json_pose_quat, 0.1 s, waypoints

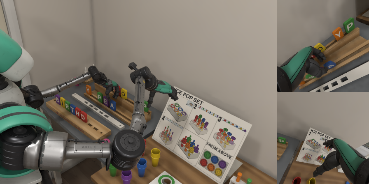R 622 -52 310, 13 11 -99, 99 -4 12, 96, tips 15 -12 123, 21 106 124, 4 106 125, -13 107 122, -28 104 102. L 586 347 104, -1 0 -100, -97 -23 1, 24, tips 15 -27 124, 24 -67 125, 6 -66 125, -10 -41 66, -21 -39 59. Base. Camera -9 -835 993, 46 70 -54, 84 -53 2
{"right": {"position": [0.622, -0.052, 0.310], "rotation": [0.004, 0.718, 0.691, 0.084], "gripper": 0.096, "thumb": [0.015, -0.012, 0.123], "index": [0.021, 0.106, 0.124], "middle": [0.004, 0.106, 0.125], "ring": [-0.013, 0.107, 0.122], "little": [-0.028, 0.104, 0.102]}, "left": {"position": [0.586, 0.347, 0.104], "rotation": [0.003, 0.785, -0.619, -0.004], "gripper": 0.024, "thumb": [0.015, -0.027, 0.124], "index": [0.024, -0.067, 0.125], "middle": [0.006, -0.066, 0.125], "ring": [-0.010, -0.041, 0.066], "little": [-0.021, -0.039, 0.059]}, "base": [0.000, 0.000, 0.000]}

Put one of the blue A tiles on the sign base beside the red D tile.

{"right": {"position": [0.622, -0.052, 0.309]}, "left": {"position": [0.586, 0.346, 0.071], "rotation": [0.004, 0.788, -0.616, -0.002], "index": [0.024, -0.066, 0.125], "little": [-0.021, -0.039, 0.060]}}
